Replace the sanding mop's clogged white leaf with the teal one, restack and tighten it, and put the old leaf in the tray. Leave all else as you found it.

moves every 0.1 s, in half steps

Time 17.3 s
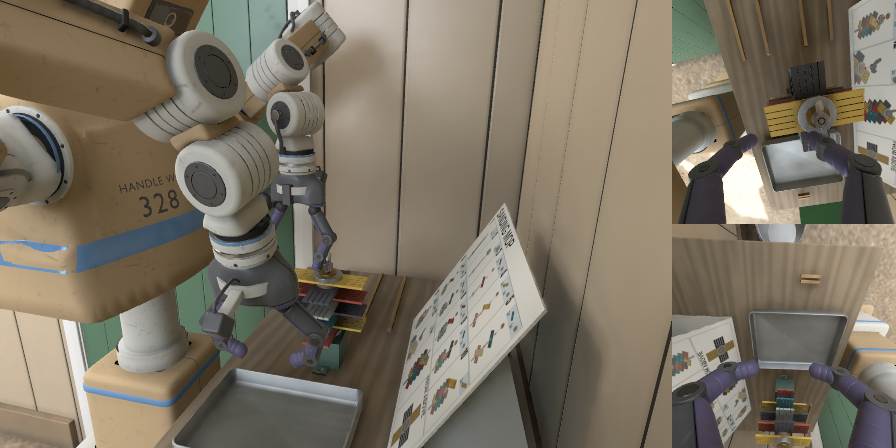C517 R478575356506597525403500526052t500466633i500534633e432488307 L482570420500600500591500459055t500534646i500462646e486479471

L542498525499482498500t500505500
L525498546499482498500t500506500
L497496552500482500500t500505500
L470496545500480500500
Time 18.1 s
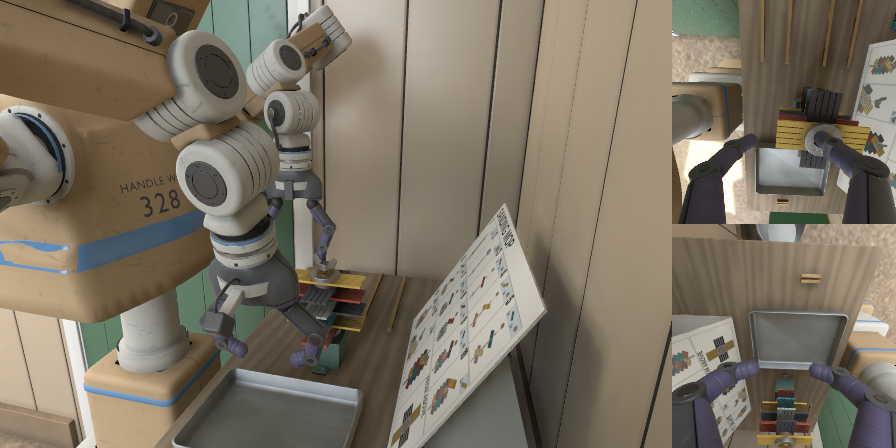C517 R478575357506597525403500526052t500466633i500534633e432488307 L479570426500600500599500486064t500543646i500462646e489480476

L501498442500482500500t500495501
L529498448500482500500
L547496473498482501500t500499500
L553496502497482499500e507502507
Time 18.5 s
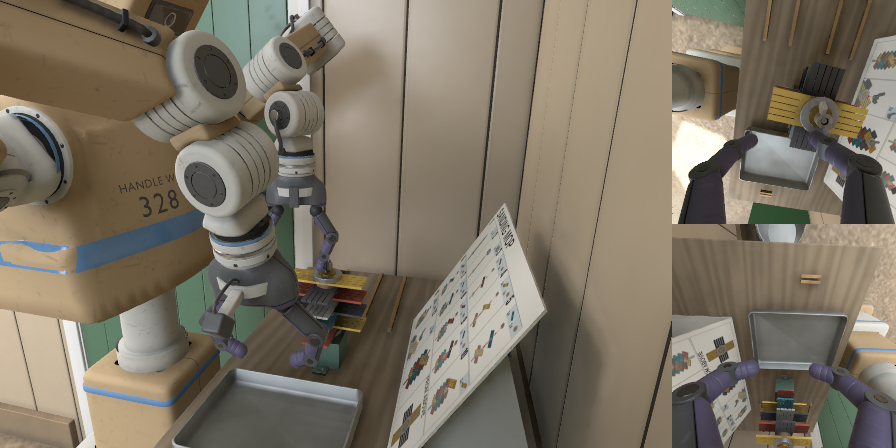C517 R478575356506597525403500526052t500466633i500534633e432488307 L483570415499600501600501499059t500537647i500462646e486482468

L539498532499482498500t500501499
L518498548499482498500
L491496549499482498500t500501500
L471496537500482500500t500501500
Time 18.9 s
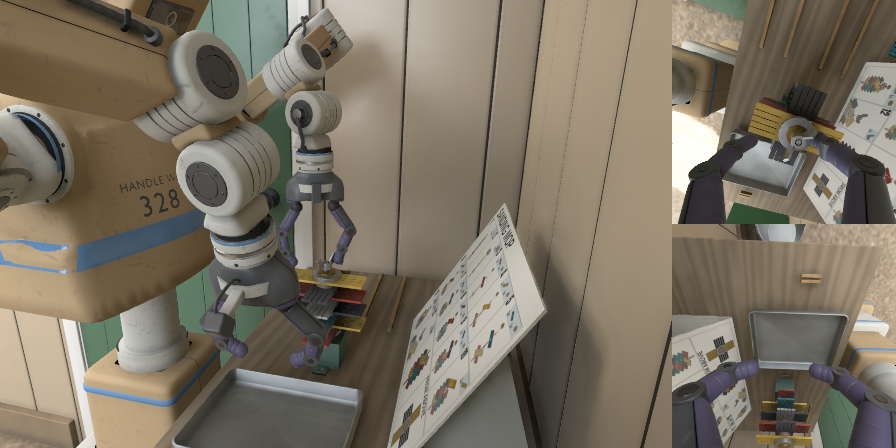C517 R479575357506597525403500526052t500466633i500534633e432488307 L488570423500600500599500513060t500538646i500462646e490481475

L490500514500488500500
L521504492
L539504483
L537502484
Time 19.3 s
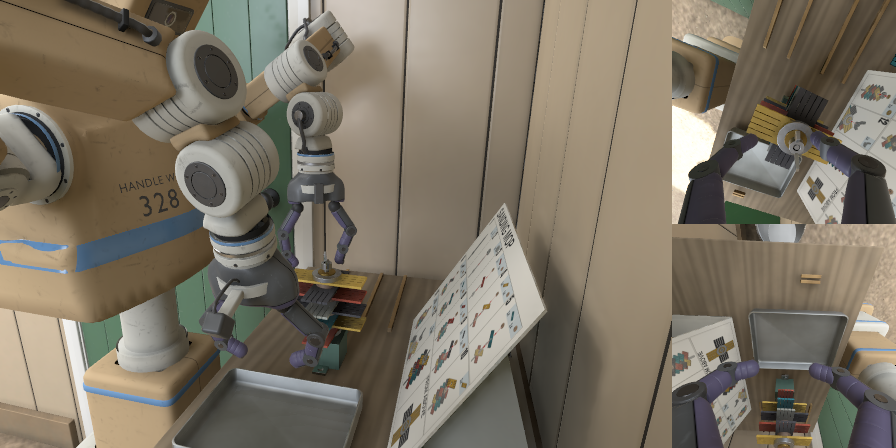C517 R478575356506597525403500526052t500466633i500534633e432488307 L490571422500600500598500518060t500539646i500462646e490482475

L521500492
hold
hold
hold
